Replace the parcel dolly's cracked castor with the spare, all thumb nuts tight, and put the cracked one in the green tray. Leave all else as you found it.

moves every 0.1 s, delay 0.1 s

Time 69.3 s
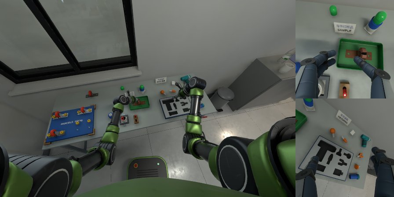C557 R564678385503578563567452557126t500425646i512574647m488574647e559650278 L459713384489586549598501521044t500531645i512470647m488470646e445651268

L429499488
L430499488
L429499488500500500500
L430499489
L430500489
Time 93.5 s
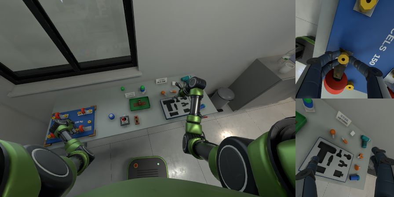C557 R565678385503578563567452557126t500425646i512574647m488574647e560650278 L347733324504600495453506588017t500516645i512482646m488482647e419649261

L501500499500515500500t500492497m500508497
L502500499500521500500t500491497i500508497m500509497
L502500499500522500500
L501500499500516500500
L501500499500509500500
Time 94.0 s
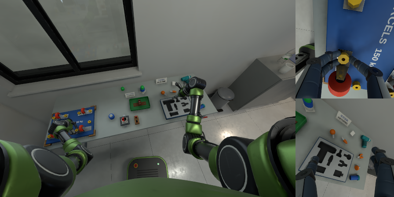C557 R565678385503578563567452557126t500425646i512574647m488574647e560650278 L347734324503600494473506596017t500516645i512482646m488482646e417649262

hold
hold
hold
hold
L501500498504500501500t500495499i500504499m500504499
L501500497506500503500t500501500i500501500m500501500
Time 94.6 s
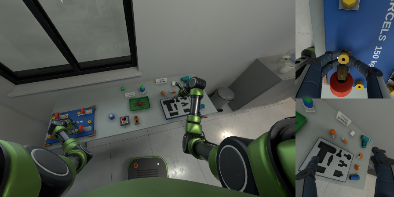C557 R565678385503578563567452557126t500425646i512574647m488574647e560650278 L347734324502600494478506597017t500516645i512482646m488482646e416648262

L501500495506500503500t500502500i500499500m500499500
L501500495t500502500i500497500m500497500
L501500494t500503500i500495500m500495500
L501499494t500507500i500493500m500493500
L502499494t500507499i500495500
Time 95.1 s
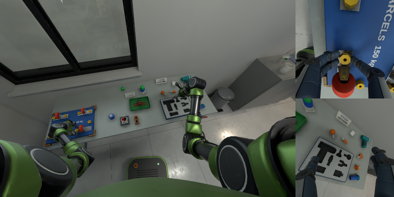C557 R565678385503578563567452557126t500425646i512574647m488574647e560650278 L347734323500600500478500598027t500522646i512478646m488478647e419650260

L503499494t500506499
L508499493t500502500
L514499492
L517499488t500498500
L517500483t500496500
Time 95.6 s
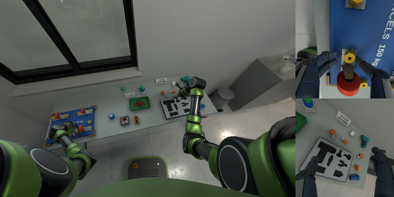C557 R565678385503578563567452557126t500425646i512574647m488574647e560650278 L350734320500600500478500598040t500532646i512475646m488474647e422651257

L511500477t500494499
L502500474t500491499
L488500478t500490499
L477499488t500493499
L473499500t500496499
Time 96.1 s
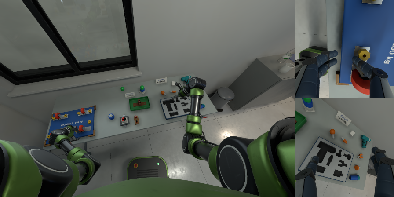C557 R564678385503578563567452557126t500425646i512574647m488574647e559650278 L351734313500600500479500598034t500525645i512474646m488474647e426653253

L476500510
L483500518t500504501
L491500523t500507502
L503500522t500510503
L515499518t500511503
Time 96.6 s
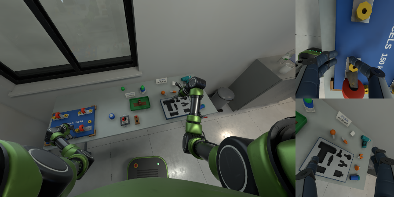C556 R565678385503578563567452557126t500425646i512574647m488574647e560650279 L344734318500600500478500598029t500520644i512474646m488474647e419650258

L523500509t500510502
L525499499
L522499490
L517499484t500499499
L509500479t500496499
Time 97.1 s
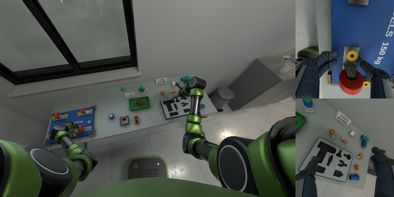C557 R565678385503578563567452557126t500425646i512574647m488574647e560650278 L351734319499600500478500598043t500534647i512474646m488474647e423651256

L500500476t500493499
L488500480t500491498
L477499487t500490498
L471498499t500493499
L473499510t500499500
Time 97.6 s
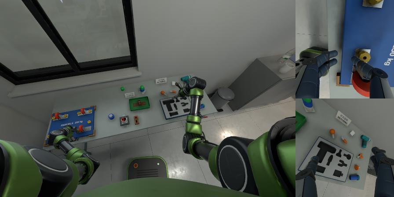C556 R564678385503578563567452557126t500425646i512574647m488574647e559650278 L349734312500600500479500598031t500523644i512474646m488474647e425652253

L481501518t500503501
L490501523t500506502
L503500522t500509503
L514499519t500511503
L523499509t500510502
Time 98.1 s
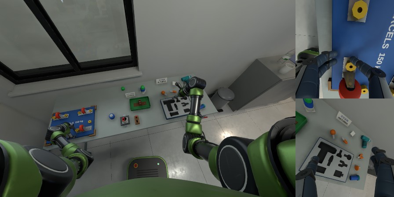C557 R565678385503578563567452557126t500425646i512574647m488574647e561650279 L345734319499600500478500598032t500523645i512474646m488474647e419650258

L525499499t500506501
L522499490t500502500
L517499484t500499500
L509500479t500496499
L500501475t500493499
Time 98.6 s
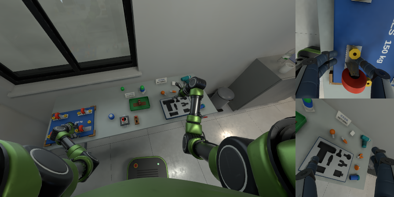C557 R564678385503578563567452557126t500425646i512574647m488574647e559650278 L352734318500600500478500598044t500535647i512474646m488474647e424652255

L488500480t500492499
L477499487t500491499
L471498500t500494499
L474500510
L481501519t500503501
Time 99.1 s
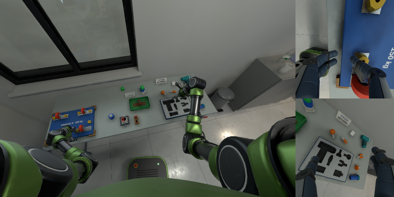C556 R564678385503578563567452557126t500425646i512574647m488574647e559650279 L347734313500600500479500598029t500520644i512474646m488474647e423652255

L490501523t500507502
L503500523t500510502
L514499519t500512502
L522499509t500510502
L525499499t500505501
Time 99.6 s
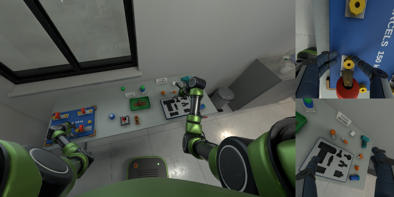C557 R565678385503578563567452557126t500425646i512574647m488574647e561650278 L347734320500600500478500598038t500529646i512474646m488474647e419650259

L522499490
L517499484t500499500
L509500478t500496499
L499500476t500495499
L487500480t500493499
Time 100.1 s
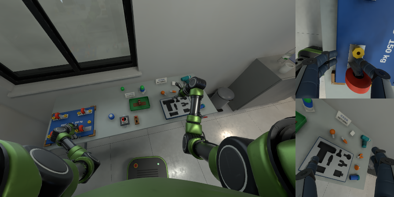C557 R564678385503578563567452557126t500425646i512574647m488574647e559650278 L353734316500600500479500598043t500534646i512474646m488474647e426652254

L477499489t500493499
L471499500t500494499
L474499510
L480500519
L487500525t500507502
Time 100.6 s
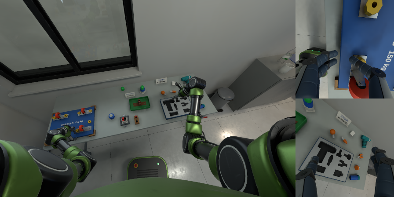C556 R564678385503578563567452557126t500425646i512574647m488574647e560650279 L346734314500600500479500598028t500519643i512474646m488474647e421651256

L500500527t500510503
L512500524t500511503
L514499516t500508502
hold
Lt500499499
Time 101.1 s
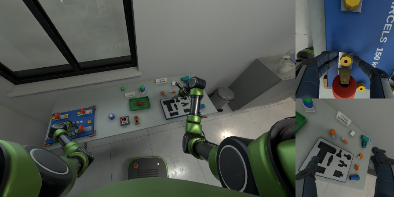C557 R565678385503578563567452557126t500425646i512574647m488574647e560650278 L347735322500600500478500598039t500530646i512474646m488474647e418650259

Lt500497499
L500499500
hold
L496499498
L488499493
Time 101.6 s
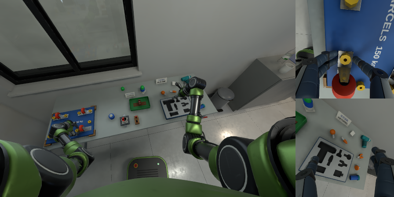C557 R565678385503578563567452557126t500425646i512574647m488574647e560650278 L347735323500600500478500598036t500528646i512474646m488474647e419650260

L484500486
L485500478
L493500473
L502499471
L513499473
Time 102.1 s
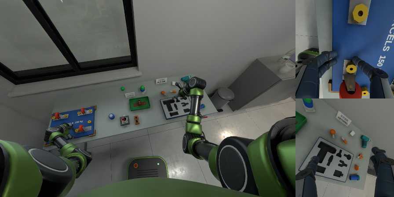C557 R565678385503578563567452557126t500425646i512574647m488574647e560650278 L342735316500600500478500598036t500528646i512474646m488474647e416649259

L522499477
L521499488
L510499501
L498499511
L489499516
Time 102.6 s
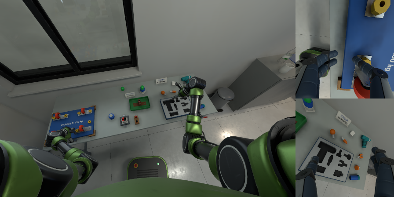C556 R564678385503578563567452557126t500425646i512574647m488574647e559650278 L347735311499600500478500598036t500527645i512474646m488474647e424652254

L488500519
L490500522t500506501
L498500523t500509502
L509500521t500510502
L518500514t500508502
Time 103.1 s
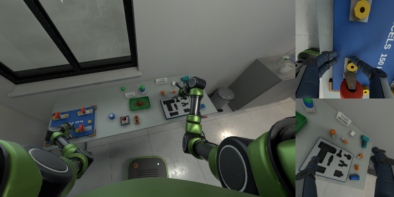C556 R565678385503578563567452557126t500425646i512574647m488574647e560650279 L344735319500600500478500598034t500525645i512474646m488474647e418650259

L522499504t500505501
L522498495t500501500
L519499488t500497499
L517500487t500494499
L515500490t500493499
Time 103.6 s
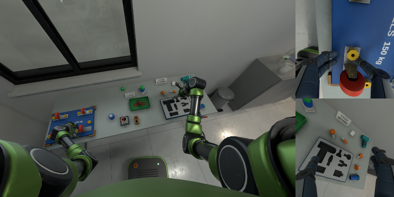C557 R564678385503578563567452557126t500425646i512574647m488574647e560650278 L352735319499600500478500598042t500533646i512474646m488474647e423652256

L510499500t500492499
L500499513t500493499
L488499520t500498500
L476499518t500501500
L470499507
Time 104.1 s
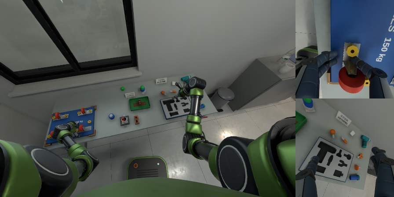C556 R564678385503578563567452557126t500425646i512574647m488574647e560650278 L352735322500600500478500598034t500525645i512474646m488474647e424652256

L469499494
L478499488
L494498490
L508498495
L517499500
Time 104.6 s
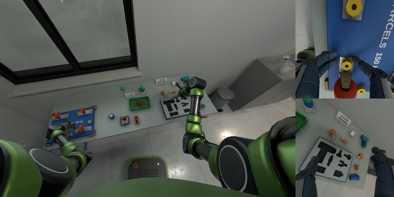C557 R565678385503578563567452557126t500425646i512574647m488574647e560650278 L344735321500600500478500598036t500527645i512474646m488474647e416649260

L520499501
L520500498
L519500492
L517500488
L516500487t500495499
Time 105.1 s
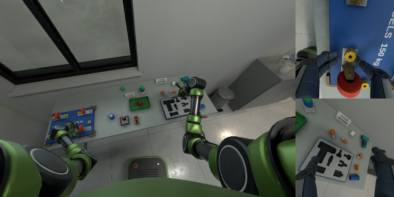C557 R565678385503578563567452557126t500425646i512574647m488574647e560650278 L351735320499600500478500598040t500531646i512474646m488474647e422651257

L515500489t500493499
L510500499500496500500t500492499
L500499514500488500500
L488499521500481500500t500501500
L476498518500477500500
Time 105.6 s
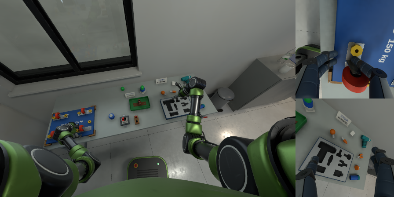C556 R565678385503578563567452557126t500425646i512574647m488574647e560650279 L354735321500600500471500596033t500525645i512474646m488474647e426652255

L475498510500475500500
L482498503501475500500
L492498500501479500500
hold
L500499499500494501500
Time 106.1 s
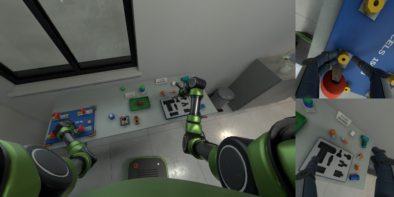C557 R565678385503578563567452557126t500425646i512574647m488574647e560650278 L347735324500600500442500581036t500527645i512474646m488474647e422651259

hold
hold
hold
L501499499t500496500i500503500m500504500
Lt500495500i500504500m500505500
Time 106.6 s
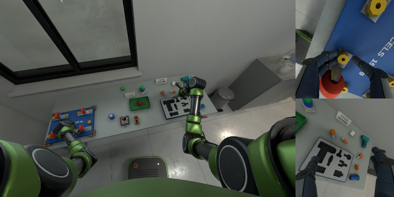C557 R565678385503578563567452557126t500425646i512574647m488574647e560650278 L347735324500600500439500579036t500527645i512475646m488474647e422651259

Lm500505500
Lt500495500i500504500m500505500
Lt500495500i500504500m500505500
Lt500495500i500504500m500505500
Lt500495500i500504500m500500499
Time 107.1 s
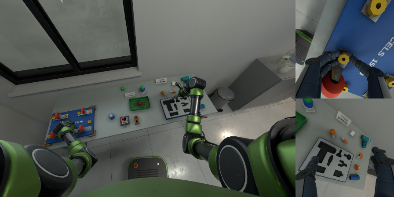C557 R565678385503578563567452557126t500425646i512574647m488574647e560650278 L347734324500600500439500579022t500519646i512481646m488481647e422651259

Lt500499500i500499500m500502499
Lt500487495i500509497m500512496
Lt500476488i500519493m500522492
L501499499500501500500t500472484i500523490m500525489
L501499499500508500500i500521491
L501499499500516500500t500470483i500524490m500528488
L501498499500522500500t500469482i500525489m500529487
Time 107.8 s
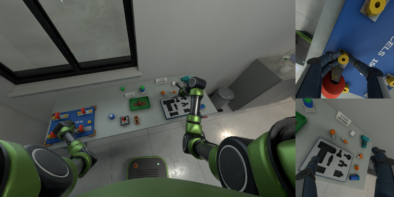C557 R565678385503578563567452557126t500425646i512574647m488574647e560650278 L347735324500600500443500582017t500516644i512483646m488482646e422651259

L501498499500524500500
L501498499501525500500m500528487
L502498499501526500500
L502498499501526500500
L501498499500525500500
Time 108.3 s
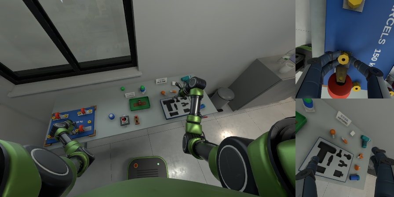C557 R565678385503578563567452557126t500425646i512574647m488574647e560650278 L347735324500600500474500596017t500516644i512483646m488482646e419650260

L501498499500520500500
L499498499501515500500i500527487m500525488
L499498499501511500500
L499498499501510500500
L498498499500509500500
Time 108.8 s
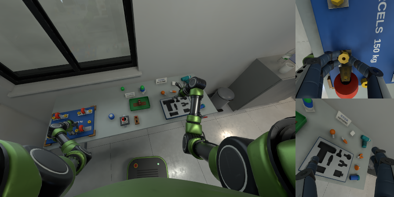C557 R565678385503578563567452557126t500425646i512574647m488574647e560650278 L347735324500600500498500600016t500516644i512481646m488485646e415648261

L498498499500510500500m500522489
L498498499500514500500
L498498499500518501500
L498498499500515501500
hold
